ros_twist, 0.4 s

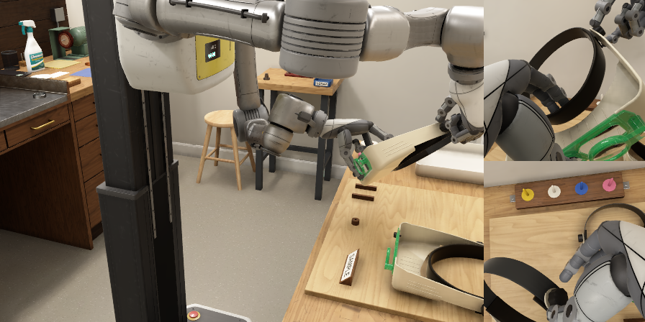R 637 -4 1136, -41 62 -67, 68 -28 -68, 19, tips 14 26 134, 17 75 135, 7 47 80, -11 43 71. L 500 18 1023, 63 -29 -72, -72 -57 -40, 66, tips 12 -8 134, 26 -89 135, 7 -92 135, -11 -47 60. Base. Camera 571 -1009 1466, -33 85 -40, 93 36 0

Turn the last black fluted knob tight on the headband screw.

right_twist: {linear: {x: -0.001, y: 0.000, z: 0.003}, angular: {x: 0.05, y: -0.11, z: 0.08}}
right_gripper: {position: 0.017}
right_thumb: {thumb_x: 0.000, thumb_y: 0.000, thumb_z: 0.000}
right_index: {index_x: 0.000, index_y: 0.000, index_z: 0.000}
right_middle: {middle_x: 0.000, middle_y: 0.000, middle_z: 0.000}
right_ring: {ring_x: 0.000, ring_y: 0.000, ring_z: 0.000}
left_twist: {linear: {x: 0.001, y: -0.001, z: 0.000}, angular: {x: 0.00, y: 0.00, z: 0.00}}
left_gripper: {position: 0.052}
left_thumb: {thumb_x: 0.000, thumb_y: 0.000, thumb_z: 0.000}
left_index: {index_x: 0.000, index_y: 0.000, index_z: 0.000}
left_middle: {middle_x: 0.000, middle_y: 0.000, middle_z: 0.000}
left_ring: {ring_x: 0.000, ring_y: 0.000, ring_z: 0.000}
cmd_vel: {linear: {x: 0.000, y: 0.000}, angular: {z: 0.000}}
